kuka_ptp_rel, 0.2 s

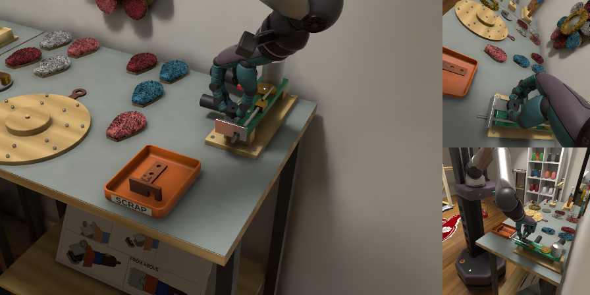R joints 4 61 -28 69 -119 -80 47, 598 -80 81, 0 0 -100, 8 100 0, 18, tips 15 30 125, 24 62 125, 6 64 125, -10 43 56, -22 42 51. Torso joints 713. Base. Camera 24 -483 519, 64 48 -60, 62 -79 4

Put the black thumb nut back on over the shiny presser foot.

PTP_REL {A1 -2.60, A2 -4.99, A3 -0.95, A4 11.45, A5 10.46, A6 13.85, A7 9.45}
GRIP(2.6)
